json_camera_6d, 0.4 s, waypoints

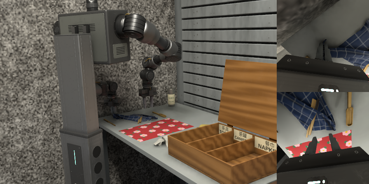R 66 92 2136, 5 97 23, 87 -15 47, 40. L -171 157 2260, 8 95 31, 96 1 -28, 3. Base. Camera 639, -6 -98 -21
{"right": {"position": [0.066, 0.092, 2.136], "rotation": [-0.487, -0.177, 0.855, 0.872, -0.150, 0.465], "gripper": 0.040}, "left": {"position": [-0.171, 0.157, 2.260], "rotation": [0.265, -0.316, 0.911, 0.961, 0.007, -0.277], "gripper": 0.003}, "base": [0.000, 0.000, 0.000]}

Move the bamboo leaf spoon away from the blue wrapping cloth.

{"right": {"position": [0.057, 0.090, 2.129], "rotation": [-0.487, -0.156, 0.859, 0.872, -0.147, 0.467], "gripper": 0.040}, "left": {"position": [-0.171, 0.157, 2.260], "rotation": [0.265, -0.317, 0.911, 0.961, 0.007, -0.277], "gripper": 0.006}, "base": [0.000, 0.000, 0.000]}
